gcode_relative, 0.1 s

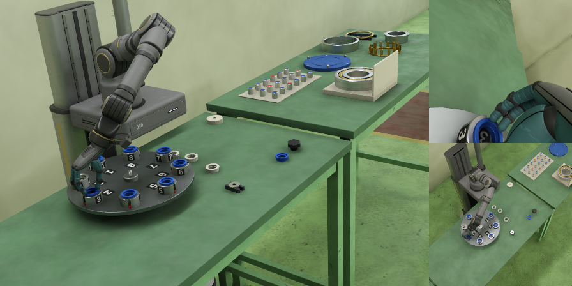R 361 -400 92, 0 -1 -100, -42 -91 1, 24, tips 12 20 104, 20 57 105, 5 56 104. Base. Camera 1504 -1184 783, -61 68 -41, 77 63 -9

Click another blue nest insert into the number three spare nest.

G91 G1 X3.9 Y9.7 Z2.0 A-0.2 B-0.2 C1.0 S46.7
M100 (thumb) -0.1 -9.7 0.0
M100 (index) -0.1 7.3 0.1
M100 (middle) 0.0 7.2 0.0
